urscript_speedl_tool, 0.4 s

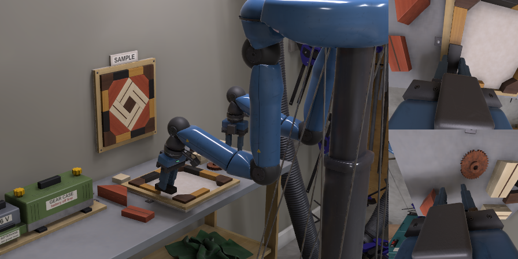R 160 778 2209, -1 100 0, -91 -1 41, 36. L -95 789 1885, -20 96 18, 65 -1 76, 28. Base. Camera 852, 0 30 95, 100 0 0

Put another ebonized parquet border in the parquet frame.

speedl(in_tool([0.000, 0.000, 0.000, 0.00, 0.00, 0.00]), a=5) # right
rq_move(156) # right
speedl(in_tool([-0.004, -0.001, 0.003, 0.00, -0.01, -0.01]), a=5) # left
rq_move(254) # left
set_base([0.000, 0.000, 0.000])
